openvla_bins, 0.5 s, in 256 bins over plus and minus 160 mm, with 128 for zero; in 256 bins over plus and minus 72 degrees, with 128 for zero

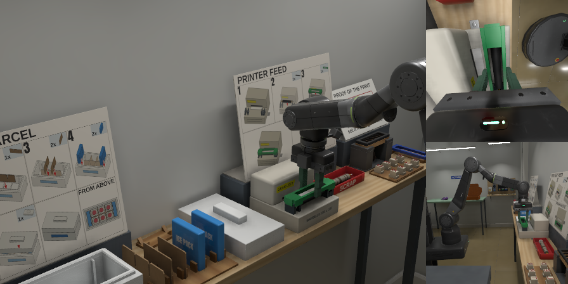R 266 130 1603, 0 94 35, 68 26 -69, 39. Camera 780, -1 -94 -35

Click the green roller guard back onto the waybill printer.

128 127 127 128 128 128 130
